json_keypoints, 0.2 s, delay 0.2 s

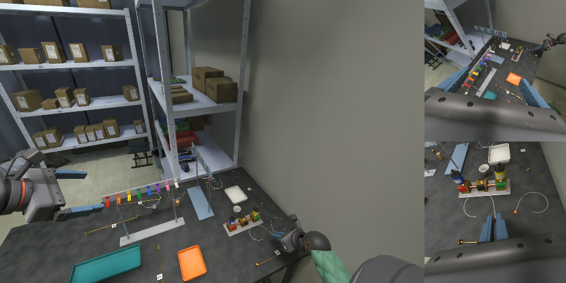R 453 -545 87, 74 6 -67, 8 -100 1, 7. L 596 72 522, 38 -72 -58, -92 -26 -29, 110. Camera 137 -43 860, 77 -42 -48, -48 -88 0
{"right": {"points": [365.0, -551.2, 168.3, 452.2, -531.1, 87.2, 454.4, -558.0, 87.4]}, "left": {"points": [549.5, 158.6, 591.1, 535.8, 55.2, 503.1, 655.5, 89.0, 540.6]}}

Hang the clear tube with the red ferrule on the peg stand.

{"right": {"points": [395.5, -485.3, 197.3, 480.6, -461.8, 115.0, 490.0, -484.9, 122.2]}, "left": {"points": [548.8, 158.9, 591.2, 535.1, 55.3, 503.4, 654.8, 89.2, 540.9]}}
